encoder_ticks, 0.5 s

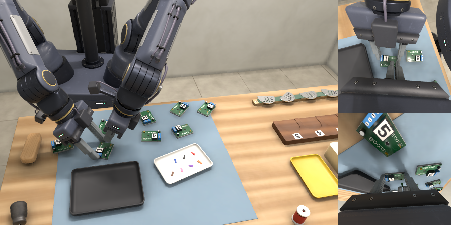R joints -34 44 -9 97 31 31 103, 467 111 17, 10 55 -83, -98 18 0, 54. L joints 12 28 18 98 -4 59 -93, 453 141 44, -8 -42 -90, -98 18 0, 3. Torso joints 383. Camera 1014 278 636, -75 3 -67, 1 100 4
1656,2552,1942,3146,2396,2404,3215,54,2189,2368,2253,3167,2006,2717,985,3,383

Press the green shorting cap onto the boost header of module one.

1656,2553,1942,3146,2396,2405,3215,43,2191,2377,2253,3165,2003,2713,977,0,382
